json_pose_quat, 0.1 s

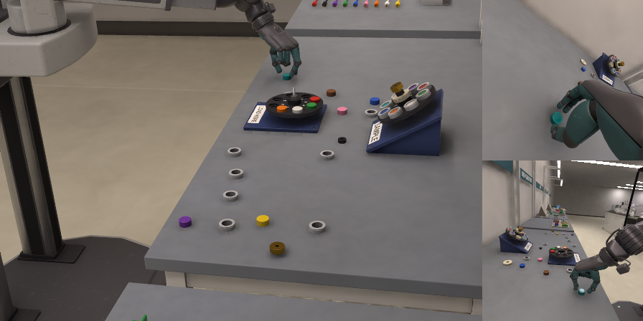R 643 264 27, 0 0 -100, 90 -44 0, 32, tips 15 24 122, 24 71 123, 7 71 123, -9 31 79, -19 32 70. Base. Camera 1008 -1847 831, -21 87 -45, 98 20 -7
{"arm": {"position": [0.643, 0.264, 0.027], "rotation": [0.001, 0.847, 0.531, -0.002], "gripper": 0.032, "thumb": [0.015, 0.024, 0.122], "index": [0.024, 0.071, 0.123], "middle": [0.007, 0.071, 0.123], "ring": [-0.009, 0.031, 0.079], "little": [-0.019, 0.032, 0.070]}, "base": [0.000, 0.000, 0.000]}

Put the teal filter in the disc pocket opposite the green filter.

{"arm": {"position": [0.643, 0.264, 0.021], "thumb": [0.015, 0.023, 0.122], "middle": [0.007, 0.072, 0.123], "ring": [-0.009, 0.031, 0.078], "little": [-0.018, 0.032, 0.070]}}
